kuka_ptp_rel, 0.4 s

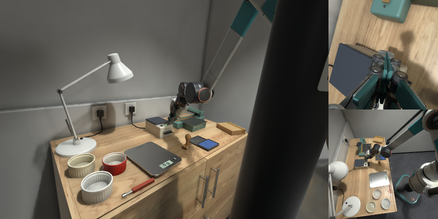R joints -23 43 147 2 54 64, 715 292 97, 53 25 -81, -52 -66 -54, 0. Torso joints 75. Camera -148 302 385, 97 5 -25, 6 -100 7

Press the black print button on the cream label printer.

PTP_REL {A1 -0.03, A2 -2.36, A3 -1.16, A4 0.06, A5 -0.32, A6 0.01}
GRIP(15.0)
